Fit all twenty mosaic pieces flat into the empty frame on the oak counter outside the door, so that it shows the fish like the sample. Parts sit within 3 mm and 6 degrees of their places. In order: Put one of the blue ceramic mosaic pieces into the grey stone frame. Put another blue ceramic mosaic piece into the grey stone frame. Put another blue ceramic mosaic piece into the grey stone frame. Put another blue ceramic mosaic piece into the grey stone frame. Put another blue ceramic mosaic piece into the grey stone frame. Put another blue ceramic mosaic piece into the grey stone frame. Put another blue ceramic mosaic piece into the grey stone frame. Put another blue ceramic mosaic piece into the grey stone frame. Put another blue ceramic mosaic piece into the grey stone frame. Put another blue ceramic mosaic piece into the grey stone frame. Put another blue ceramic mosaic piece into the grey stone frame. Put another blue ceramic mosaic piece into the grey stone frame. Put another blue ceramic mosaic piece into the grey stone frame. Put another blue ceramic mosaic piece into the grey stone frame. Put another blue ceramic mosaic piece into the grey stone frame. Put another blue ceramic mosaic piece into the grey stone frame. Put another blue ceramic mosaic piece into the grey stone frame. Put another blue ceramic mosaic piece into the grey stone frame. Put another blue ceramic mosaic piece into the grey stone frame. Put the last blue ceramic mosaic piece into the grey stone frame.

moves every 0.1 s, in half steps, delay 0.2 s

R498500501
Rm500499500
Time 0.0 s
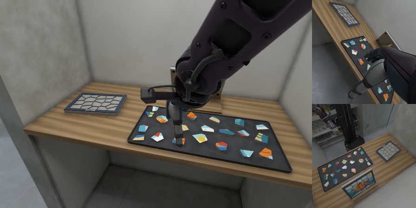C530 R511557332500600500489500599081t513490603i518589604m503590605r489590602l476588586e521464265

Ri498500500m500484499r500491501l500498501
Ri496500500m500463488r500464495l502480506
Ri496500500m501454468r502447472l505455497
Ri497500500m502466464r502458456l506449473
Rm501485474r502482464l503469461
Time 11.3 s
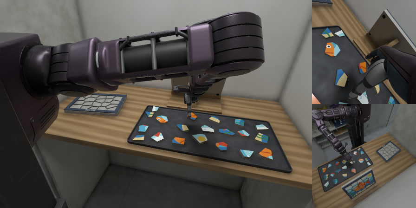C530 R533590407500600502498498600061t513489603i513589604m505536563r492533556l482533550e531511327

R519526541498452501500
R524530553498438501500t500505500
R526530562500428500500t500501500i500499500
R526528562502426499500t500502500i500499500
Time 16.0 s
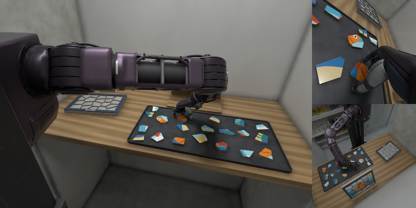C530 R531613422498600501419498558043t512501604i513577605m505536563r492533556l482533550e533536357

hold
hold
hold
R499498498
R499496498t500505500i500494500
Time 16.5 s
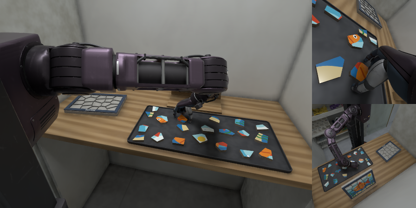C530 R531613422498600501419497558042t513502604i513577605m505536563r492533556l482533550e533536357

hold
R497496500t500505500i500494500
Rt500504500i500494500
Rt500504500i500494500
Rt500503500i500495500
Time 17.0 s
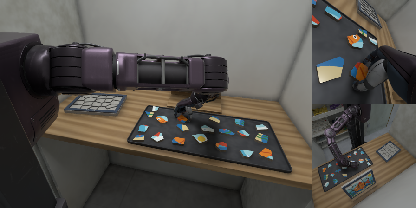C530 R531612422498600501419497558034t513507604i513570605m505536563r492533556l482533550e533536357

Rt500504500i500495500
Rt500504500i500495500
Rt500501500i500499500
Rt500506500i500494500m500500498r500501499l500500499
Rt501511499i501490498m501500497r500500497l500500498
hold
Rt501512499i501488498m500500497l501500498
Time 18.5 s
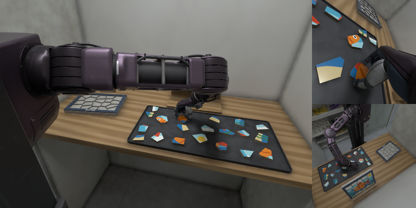C530 R531612422498600501419497558026t513512605i513564605m505536555r492533550l482533545e533536357

R461452509502494499500
R429458521500488500500
R398464531498482501500
R378476535497478500500
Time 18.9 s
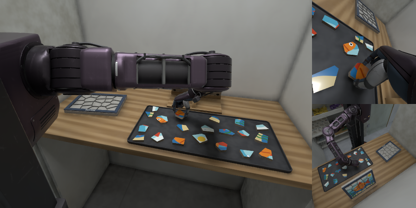C530 R527604423498600502417498556026t512512604i512564605m505537553r492534548l482534544e534533354

R371488536500476500500
R371496536500476500500
R370498539501476502500
R372498537500478500500e474516574
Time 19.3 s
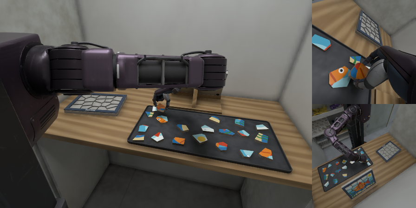C530 R503601430498600501410498543026t512512604i512564605m505537553r492534548l482534544e533534359

R371500536500478500500e468512580
R372498534500476500500
R371500536501476502500
R371500536500476500500
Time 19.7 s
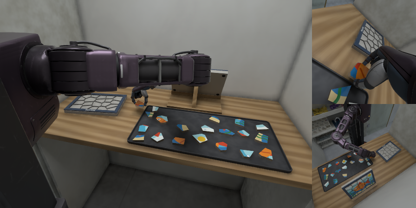C530 R478601438498600500404498528026t512512604i512564605m505537553r492534548l482534544e528538374

R371500536500478500500
R371498536500478500500e425512584
R372498534501478502500e416512581
R378500532501478502500e411508575
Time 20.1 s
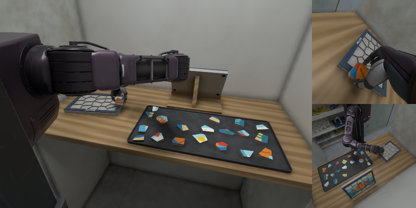C530 R452601445498600499401498512026t512512604i512564605m505537553r492534548l482534544e516542391

R385506531501478502500e406512566
R410514523502484499500e419518547
R441524513502490499500e444520526
R470524505
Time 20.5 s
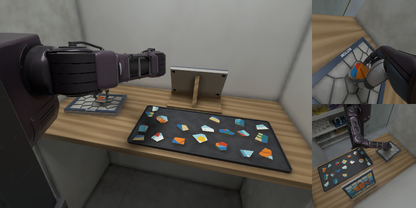C530 R431601451498600499400498498026t512512604i512564605m505537553r492534548l482534544e498544407

R488512502501498502500
hold
hold
hold
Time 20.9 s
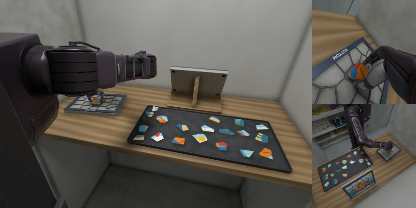C530 R423605453498600499400498493026t512512604i512564605m505537553r492534548l482534544e490547410

R499506496
R499514496500500503500
R497516497
R499510498t500508499i501491499r500501499l500501499
R499506498t500503500i500497500r500501500l500500499
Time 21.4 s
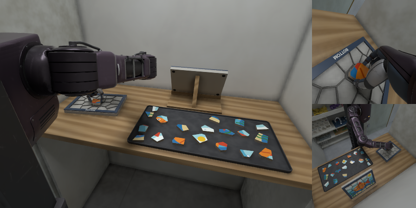C530 R423607453497600499400497493026t512512604i512564605m505537553r492534548l482534544e490548410

R499502498t500499500i500501500r500499500l500500501
Rt500497500i500503500r500499500l500499501
Rt500496500i500504500
hold
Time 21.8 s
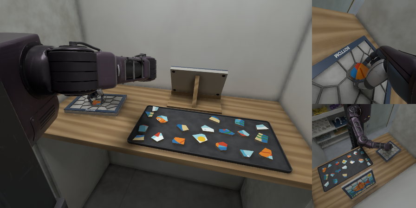C530 R423609453496600499400496493028t512511604i512565605m505537553r492535548l482535543e489549410

Rt500499500i500503500m500499504r500500503l501499502
Rm500500505r500499503l501499503
Rm500500505r500500505
Rt500501500m500500505
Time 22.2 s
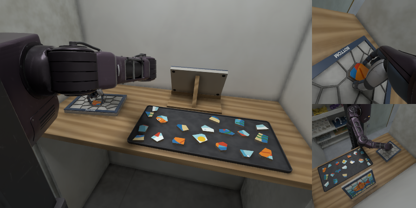C530 R423609453496600499400496493033t512507604i512569605m505537554r492534548l482534544e489549410

Rr500500502l500500501
Rm500500503r500500502l500500501
Rl500500501
Rl500500501
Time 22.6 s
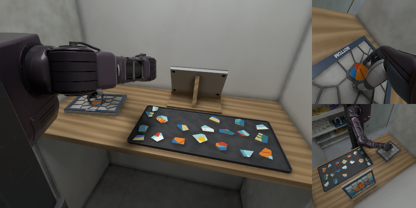C530 R423609453496600499400496493033t512508604i512570605m505537561r492533553l482533547e489549410

R499488498r500500501l500500501
R499472498l500500501
R512460493500504500500t501503500i501498500l500500502
R536460483500512500500t501507500i501493500m500500499r500501499l501500500
R571470472500524500500t500502500i500498500m499500500r499500500l500500501
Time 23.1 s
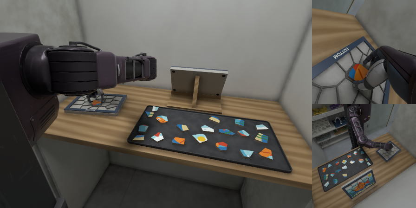C530 R423606453496600499400496493033t512508604i512570605m505537562r492533555l482533549e490548410

R603486461500536500500t500506499i500494499m500500499l500500499e602472435
R623496454499542498500t499500500i500501500m500500501r500500501l500500501
R629498451499544498500t500499500i500501500
R629500451500544500500t500498500
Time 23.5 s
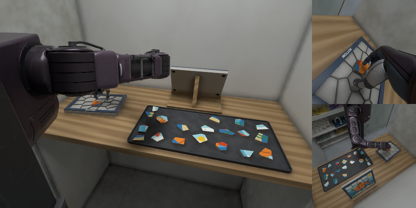C530 R435601448497600500400497508025t513513604i513565605m505537562r491533555l482533549e504543402

R628500453500546500500
R628498453500546500500
R629498451499544498500
R629498451499544498500
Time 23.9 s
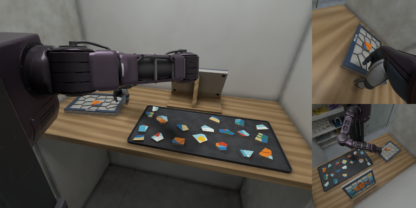C530 R462601439497600501408496538026t512512604i513566605m505537563r492534555l482533550e523539381

R629500451499544498500
R628500453500544500500
R628500453500546500500
R628500453499546498500
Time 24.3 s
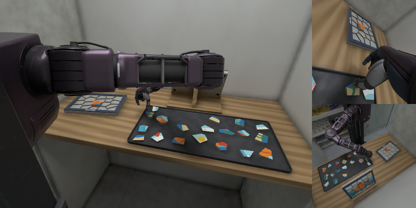C530 R488600430497600502424497565027t512512604i513566605m505537563r492534555l482533550e533534359

R628500453499544498500e503476426
R629500454499544498500e500482432
R629500454499544498500e498488444
R629498454499546498500e496490451
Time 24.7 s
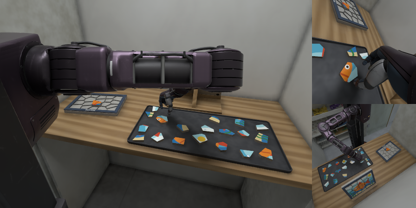C530 R511600421498600502445497583027t512512604i513566605m505537563r492534555l482533550e535527342

R628500453500546500500
R628502453500544500500
R629508454499544498500
R621514458500544497500
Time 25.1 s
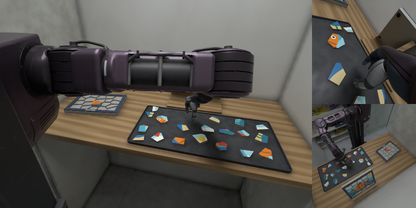C530 R537600412499600502474497596027t512512604i513566605m505537563r492534555l482533550e534525331

R613524460500540497500
R588528468499532498500
R560532481499522498500
R528524492
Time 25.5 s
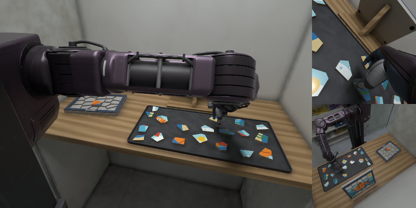C530 R566603402499600503507497600027t512512604i513566605m505537563r492534555l482533550e534527330

R509512498500504497500
R500502500
hold
hold
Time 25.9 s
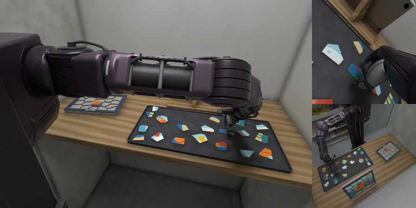C530 R574608399500600503517497599027t512512604i513566605m505537563r492534555l482533550e534530333

hold
hold
R494498502
hold
R494498502
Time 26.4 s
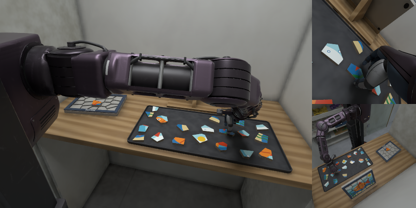C530 R574608399501600503517497598027t512512604i513566605m505537563r492534555l482533550e534530333

hold
hold
hold
R497506500
R499514498
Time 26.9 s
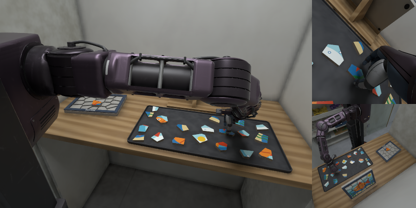C530 R574608399501600503517497599027t512512604i513566605m505537563r492534555l482533550e534530333

R498518501
R498518501
hold
hold
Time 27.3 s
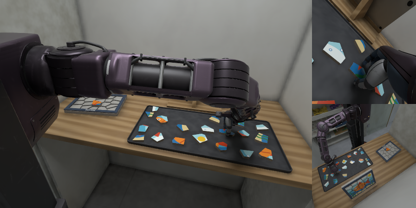C530 R574611399501600503517497599027t512512604i513566605m505537563r492534555l482533550e534531334

hold
Rt500506500i500495500
hold
Ri500495500
Rt500504500i500495500
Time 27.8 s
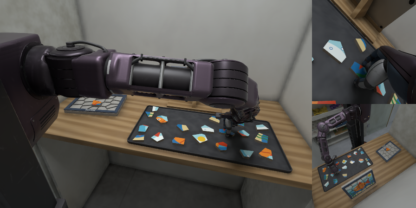C530 R574612399501600503517497598023t512515604i513563605m505537563r492534555l482533550e534532335

Ri500495500
Rt500503500i500495500
Ri500497499m500500499
Rt501507499i501493498m500500497r500500498l500500498
Rt501510498i501490497
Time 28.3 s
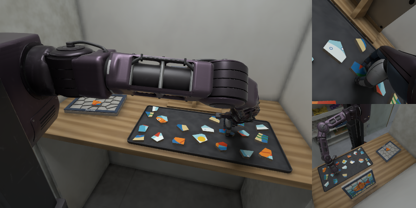C530 R574612399501600503517497598017t512518604i513559606m505537563r492534555l482533550e534532335

Ri501491498m500500497r500500497l501500498
Rt501511498i501490498m500500497l501501498
Rr500500498
Rm500500497r500500498l500500498
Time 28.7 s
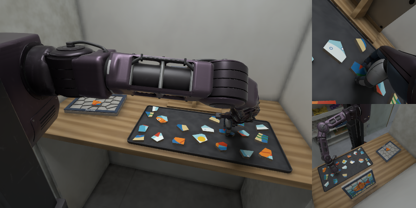C530 R574612399501600503517497598016t513519604i513558605m505537560r492534553l482533548e534532335

Rr500500498l500500498
hold
Rm500500498r500500498l500500498
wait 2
R497498500t500510498m500501498r500501499l500501499
hold
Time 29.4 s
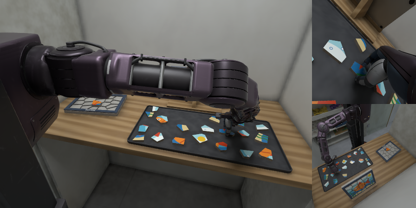C530 R574612399501600503517497598015t513520604i513558605m505537555r492534549l482534544e534532335

hold
R497480500r499501499l500501499
R493462501498500501500
R474452509498496501500
R446454519500492500500
R413460534500484500500
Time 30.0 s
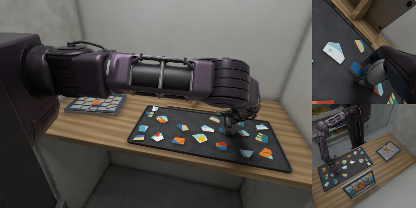C530 R574609399500600502517497599016t512520604i513558605m505538553r491535548l482535543e534530333

R388466544500480500500
R375480547500476500500
R371492549500476500500
R374498549500476500500
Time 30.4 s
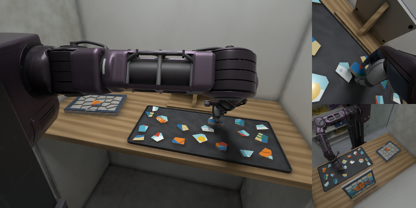C530 R559601405500600502508498600016t512520604i513558605m505538553r491535547l482535543e533524330

R374500549498476501500
R371500549500476503500
R371500549501478502500
R372498547500478500500
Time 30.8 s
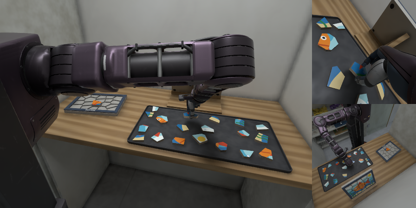C530 R534600414500600502491498600016t512520604i513558605m505538553r491535547l482535543e534520335

R372498547500476500500
R374500549500476500500
R374500549500476500500
R374500549501476502500
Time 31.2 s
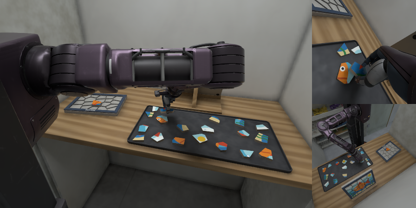C530 R509600424500600502475498597016t512520604i513558605m505538553r491535547l482535543e535527344

R372498547501476502500e480544588
R374498546500478500500e471544593
R375498547500478500500e460542599
R376502545500478500500e452544595
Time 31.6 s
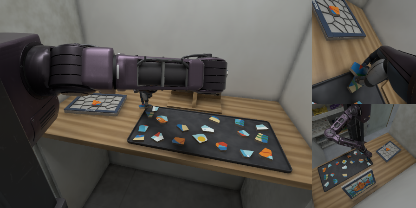C530 R484600433499600502459498591016t512520604i513558605m505538553r491535547l482535543e532537360

R377500546500476500500
R384504543500478500500
R397510537501480502500
R425520526503486500500t502510498r500501499
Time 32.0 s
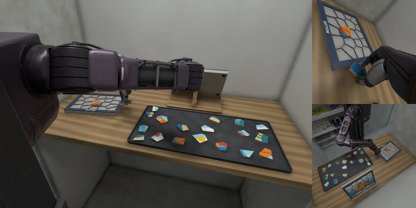C530 R462600442499600501447498585016t512520604i513558605m505538553r491535547l482535543e523545380

R456526513
R481518505500498500500
R493506501500498500500
hold
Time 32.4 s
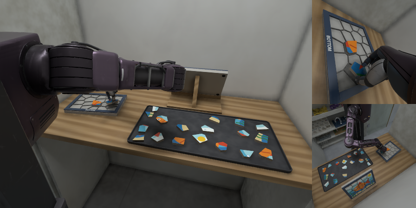C530 R444603449499600501437498578016t512520604i513558605m505538553r491536547l482535543e513551391

hold
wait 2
R500500497
hold
R500500497
